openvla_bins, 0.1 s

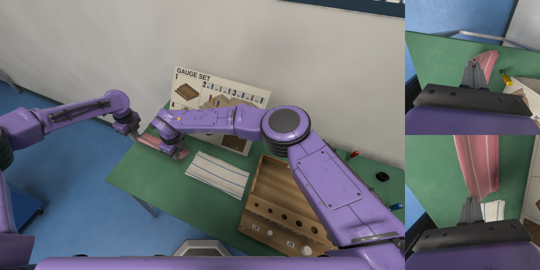R -110 82 719, 0 59 81, 44 -73 53, 2. L -297 8 773, -1 59 81, 45 -72 53, 5. Base. Head 0 54. Camera 712, 0 -59 -81

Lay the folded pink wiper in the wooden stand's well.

128 122 122 128 128 128 0 128 122 121 128 128 128 0 128 128 128 128 128
